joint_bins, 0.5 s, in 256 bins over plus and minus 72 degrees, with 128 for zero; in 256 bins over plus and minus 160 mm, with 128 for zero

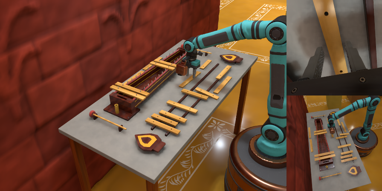R joints 35 5 113 0 63 -92, 552 -350 793, -1 0 -100, -84 55 0, 40. Base. Camera 643 1367 1800, 11 -82 -56, -99 -10 -5

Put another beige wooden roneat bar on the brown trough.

128 128 130 129 125 128 93 128 128 128
